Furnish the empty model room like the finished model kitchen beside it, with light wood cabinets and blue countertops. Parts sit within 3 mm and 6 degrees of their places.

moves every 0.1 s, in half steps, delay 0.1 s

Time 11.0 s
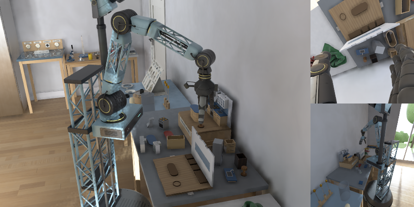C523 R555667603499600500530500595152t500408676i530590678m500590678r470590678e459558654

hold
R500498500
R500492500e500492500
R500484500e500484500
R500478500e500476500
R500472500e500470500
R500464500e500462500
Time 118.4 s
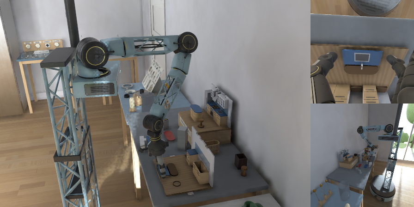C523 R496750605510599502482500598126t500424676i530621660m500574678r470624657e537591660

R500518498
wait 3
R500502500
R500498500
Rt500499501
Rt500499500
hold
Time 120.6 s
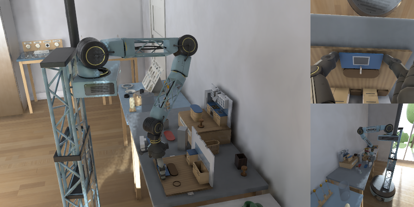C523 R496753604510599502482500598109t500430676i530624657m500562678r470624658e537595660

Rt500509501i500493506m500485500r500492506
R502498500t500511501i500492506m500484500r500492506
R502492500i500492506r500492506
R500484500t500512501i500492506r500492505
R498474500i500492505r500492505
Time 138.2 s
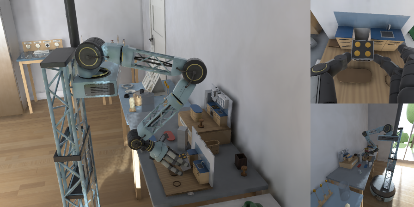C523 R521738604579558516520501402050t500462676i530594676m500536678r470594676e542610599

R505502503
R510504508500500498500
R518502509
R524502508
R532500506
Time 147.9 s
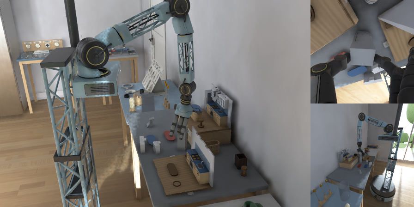C523 R533725668487599506461500408050t500462675i530614666m500536678r470614665e526542664

R500472500i500492505r500492505
R500462500i500494504r500492505
R500458498i500498501r500492505
R498464498i500497502r500492505
R500478498
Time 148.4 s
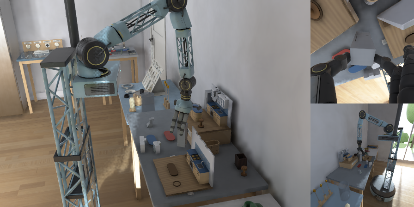C523 R533716668487599506461500408050t500462676i530606671m500536678r470601674e521533665

R500490500
Ri500499500r500499500
hold
hold
R500482498i500497501r500498500
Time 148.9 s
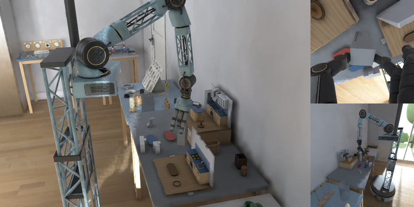C523 R533715668487599506461500408050t500462676i530603673m500536678r470598675e521533665

R497468496500504500500i500496502
R490466490500520500500i500495502r500497501
R480478479500538500500i500495502
R474490470500552500500
R471498467500558500500i500497501
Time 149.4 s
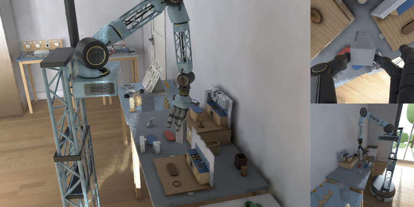C523 R530710666489599508445500416050t500462676i530597675m500536678r470595676e519527662

R475500472500552500500
R480500477500540500500
R483502483500532500500
R483504483502530502500
R484504481502532502500e528522379
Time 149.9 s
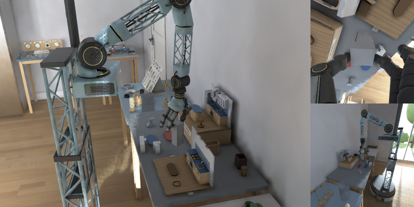C523 R524710660493599511417500444050t500462676i530595676m500536678r470594676e526526639

R486502478500536500500e523526384
R486504480500538500500e519528393
R487504482502540500500e514530402
R488506478502548500500e511534404
R491506473500558500500e509542393
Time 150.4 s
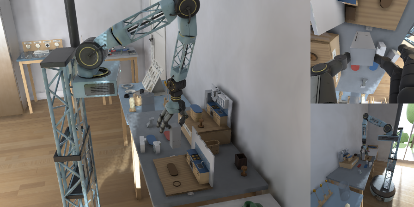C523 R521712655497599513403500475050t500462676i530595676m500535678r470594676e532533611

R497508472500564500500e504552381
R503508473500566500500e499556384
R510508476500566500500e495556397
R516508477500566498500e493554408
R524508477500566498500e491552420
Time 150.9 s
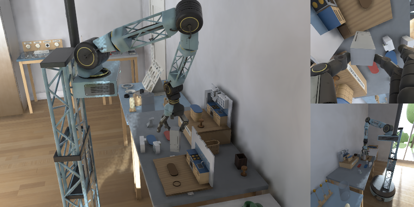C523 R522714649504599512405500532050t500462676i530595676m500535678r470594676e532545584

R529508478502566500500e489548431
R535508481502566500500e485560421
R539510483500566500500e477590397
R545508481500566500500e471602400
R545508479500564500500e476580427
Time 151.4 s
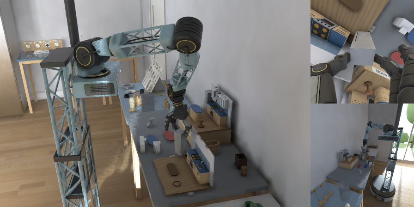C523 R531717644510599507440501580050t500462676i530595676m500535678r470594676e529561562

R540506484500556498500e477576439
R531506490500546498500e473586440
R523504492500534498500e466598437
R515502493500524500500
R508502497500512500500
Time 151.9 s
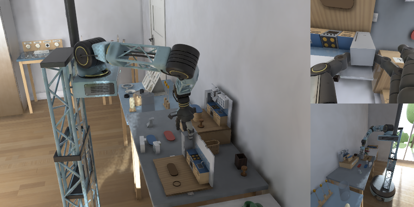C523 R539718640512599502480501598050t500462676i530595676m500535678r470594676e521586543

hold
hold
hold
hold
hold
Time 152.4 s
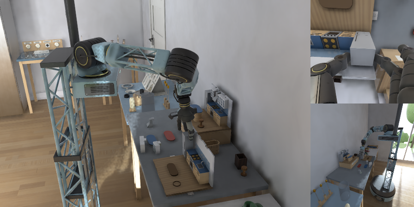C523 R540719640512599501482501598050t500462676i530595676m500535678r470594676e521586543

R510498500e487532484
R520500498500498502500
R516504499
R508506501498500502500
R500508502
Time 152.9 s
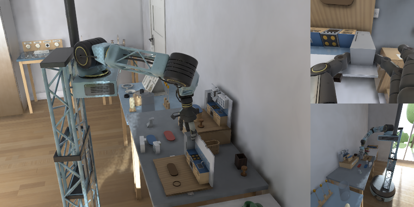C523 R543719640511599501481501598050t500462676i530595676m500535678r470594676e519590541

R500506500500500500500
R500508498
R498510500
R498510500e495522497
R500508500e490532492
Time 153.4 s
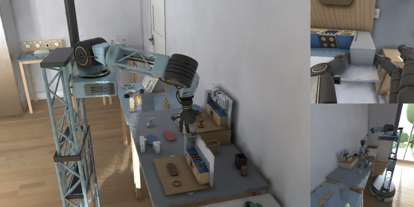C523 R543722640511599501481501598050t500462676i530595676m500536678r470594676e520592541

R500504498
hold
hold
R500502502
Rt500510498m500484496
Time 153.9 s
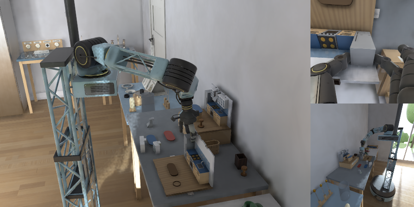C523 R543722640511599501481501598050t500462676i530595676m500535678r470594676e518596540

Rt500504499m500494499
Rt500499500m500501500
R500500502
Rt500499500m500501500
R500498500
Rt500497500m500503500
R500496500t500493500i500510495m500507500r500510495
Rt500489500i500517491m500510500r500519489
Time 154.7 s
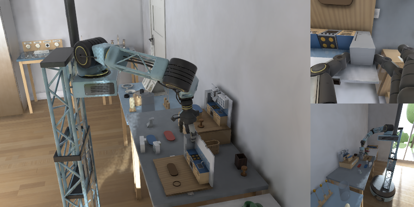C523 R543722640511599501481501598056t500459676i530595676m500538678r470594676e518595540

Rt500492500i500517491m500507500r500520489
Rt500496500i500516489r500519487
Ri500514489r500512491
Ri500511491r500508493
R498498500t500502500i500508494m500499500r500505495
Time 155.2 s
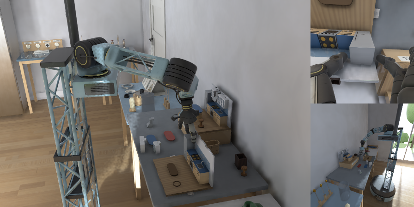C523 R543722640511599501481501598073t500451676i530617663m500546678r470619661e518595540

R492486499t500505500m500495500r500503497
R484472499t500509500m500492500
R469460506500496500500t500506500m500495500
R459456520500490500500t500504500i500498501m500494500r500499501
R451466552500478500500t500501500i500499500m500499500r500501500
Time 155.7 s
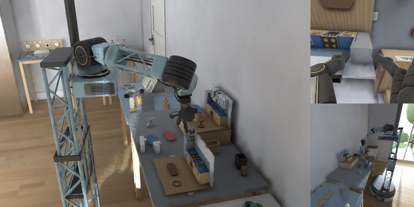C523 R539717640511599501480501598061t500457676i530625657m500540678r470624657e518592539

R446482579500468500500t500504500m500497500
R447496597500462500500t500503500i500501499m500497500
R450504601500462498500t500508499i500498502m500489498r500496503
R450510601502462498500t500502500i500501500m500498500r500499500e549528587
R452512601502462500500t500503500m500497500r500500499e545528587
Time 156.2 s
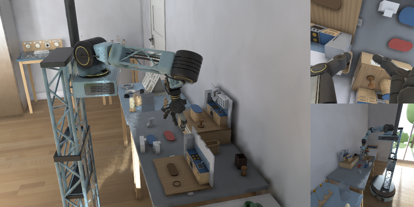C523 R526713660511599504455501589051t500461676i530624657m500535677r470624657e528591554

R453514600502462500500t500500501m500504501e543524598
R455514600502462500500e539522599
R454514602502462500500r500501500
R455514600502462500500r500500501
R457514599502462500500r500500501
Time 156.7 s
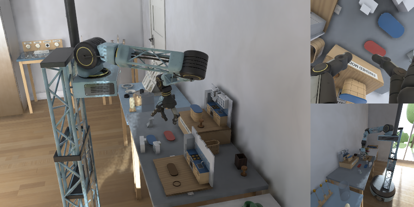C523 R514716685510599509427501569050t500462676i530625657m500535678r470625656e539597579

R455514600502462500500
R454512602504462499500
R454512602504462499500
R455514600502462500500r500501499
R455514600502462502500e499514604
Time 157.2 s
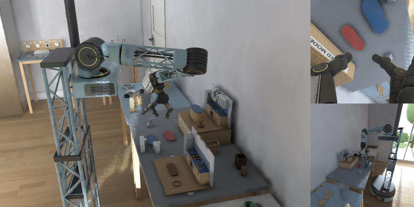C523 R502720714506599513407501537050t500462676i530625657m500535678r470624658e544601614

R456514602502462502500e494516601
R455516600504462501500r500502498
R455520600504462499500
R457522597504464499500
R462526582502468500500
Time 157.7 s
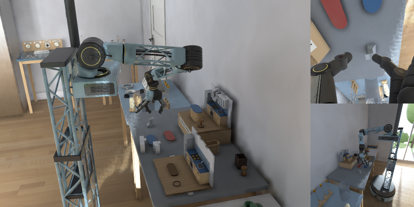C523 R490725740501599516400500503050t500462676i530625657m500536678r470623659e541605642

R472530560502476502500
R485532531502486502500
R496530511
R500520500
hold
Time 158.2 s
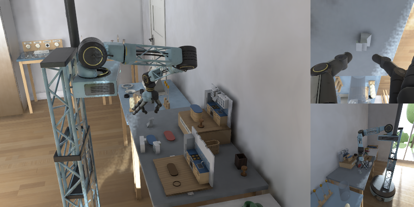C523 R485732751497599517401499488050t500462676i530625657m500536678r470623659e538609651

hold
hold
hold
R500516500500502498500
R502534502
R500548502
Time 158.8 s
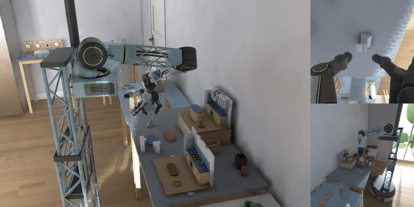C523 R485734751498599517401500489050t500462676i530625657m500536678r470623659e538610651

R500550502
R502544500502502500500e492536499
R502534498e493530497
Re497516496
R500504498
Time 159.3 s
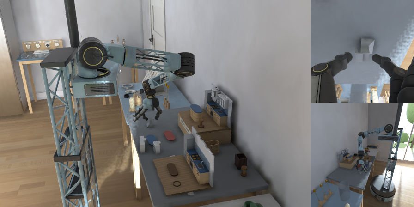C523 R486746751499598517400500490050t500462676i530625657m500536678r470623659e536618652

hold
hold
Rt500503499m500499500r500502498
Rt500506499m500496500
Rt500506500
Rt500505500m500496500
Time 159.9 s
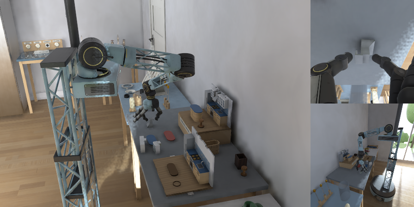C523 R486746751499598518400500490047t500464676i530625657m500535678r470622659e536619652

Rt500505500m500496500
Rt500505500m500496500
Rt500505500m500496500
Rt500505500m500496500
Rt500499500m500500501
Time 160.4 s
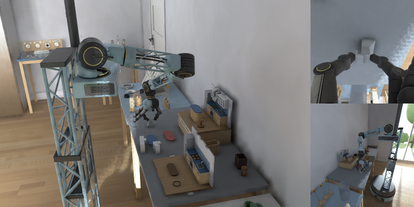C523 R486746751499598518400500490034t500472676i530625657m500529678r470622659e536619652

Rt500503499i500499501m500495499r500502498
Rt500507497i500495504m500488496r500498501
Rt500511496i500491507m500483494r500494505
Rt500510497i500492507m500485495r500492506
R500498500t500510497i500492506m500485495r500494505
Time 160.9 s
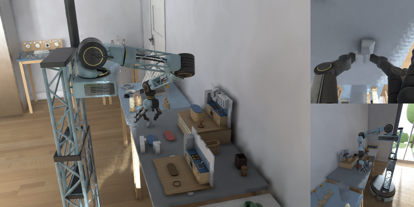C523 R486746751499598518400500490030t500473675i530618662m500527677r470616665e536619652

R500494500i500492506r500496503
R500486500i500492506r500498501
R500478500i500492505r500498501
R500468500
R500462500i500497501r500496502
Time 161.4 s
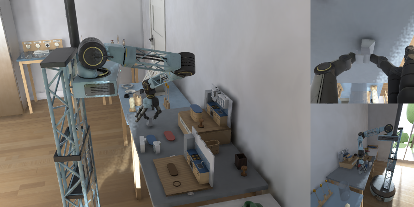C523 R485743751499598518400500490030t500474675i530607671m500527677r470608670e536617652

R500464500i500496502r500495503
R498472500i500494503r500495503
R500484500i500493504r500495503
hold
Ri500496502
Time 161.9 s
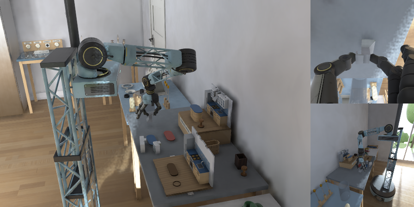C523 R486736751499598518400500490030t500474675i530599675m500527677r470602673e537612651

hold
R500498498
R506492487
R513486471
R520478452500498500500
R527472436
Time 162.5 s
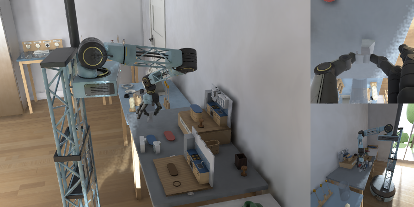C523 R487735749499598518400500490030t500474675i530596676m500527677r470601674e538611648

R532462421
R538458408498498500500
R541456401e518448401
R541456401e513448396
R541456403
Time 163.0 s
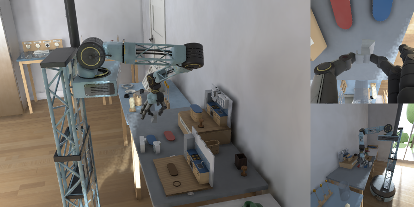C523 R495726728499598518401501489030t500474675i530596676m500527677r470601674e544599627

R541454403500498500500
R539458401
R541458401498498500500
R541462401
R543464401498498500500e477438400
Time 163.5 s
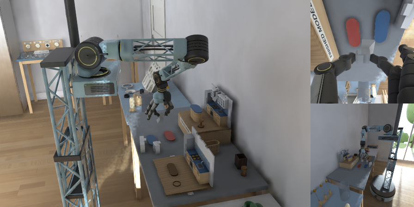C523 R505714703498598518401501487030t500474675i530596676m500527677r470601674e544584600

R542468399
R542470397
R542474397498498500500
R542478397
R544482396e454448417
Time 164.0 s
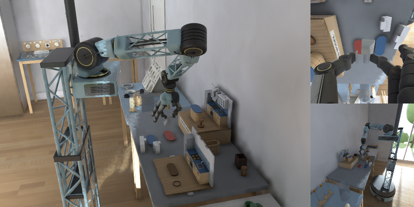C523 R516706677498598517401501486030t500474675i530596676m500527677r470601674e536567575

R544486396500498498500
R543488394
R543490394
R543494394498500500500e450462436
R544496396498498500500e450470440
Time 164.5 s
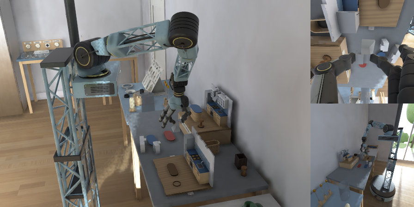C523 R527702650499598517401502484030t500474675i530596676m500527677r470601674e523553555

R545498394
R546498396
R548498398
R551502403498498500500e458502449
R551510421
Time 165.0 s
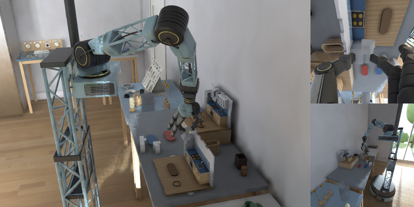C523 R539702623499599517401502483030t500474675i530596676m500527677r470601674e510547540

R549516446
R542518476500500498500
R532516496
R517510503
R506504501
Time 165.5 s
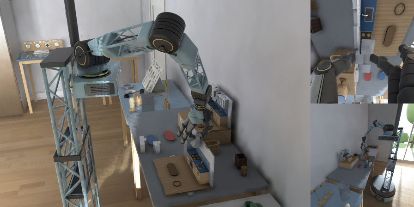C523 R550705611498599517402501482030t500474675i530596676m500527677r470601674e507552534

hold
hold
R502500502
R505500503502498502500
R505504503
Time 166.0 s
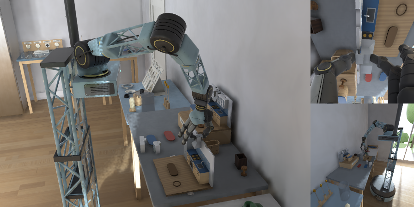C523 R551706611499599516402502483030t500474675i530596676m500527677r470601674e507553534

R504508501
R502512502
R500512502
R500512500
R500510498
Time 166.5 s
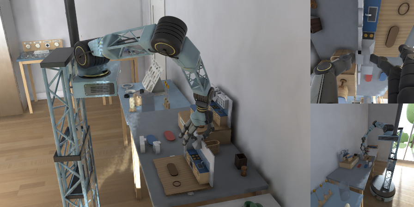C523 R552708612498598517402501482030t500474675i530596676m500527677r470601674e508556534

R500506500
hold
hold
hold
R500500498
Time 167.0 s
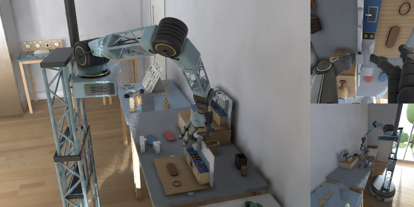C523 R552710612498598517402501482030t500474675i530596676m500527677r470601674e509557534

R500502498
R500506498
R500510500
R500510500
R500510502
